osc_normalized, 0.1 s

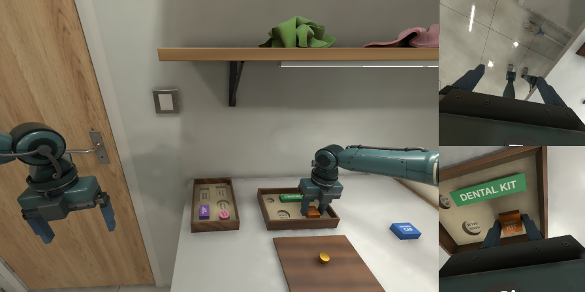R 480 -425 34, 2 0 -100, -20 -98 -1, 45. L 457 202 162, -1 0 -100, 0 -100 0, 110. Base. Camera 118 -22 509, 86 -21 -46, -24 -97 0

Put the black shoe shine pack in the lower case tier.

[0.000, 0.000, 0.088, 0.000, 0.000, 0.000, 0.18, 0.000, 0.000, 0.000, 0.000, 0.000, 0.000, -1.00, 0.000, 0.000, 0.000]
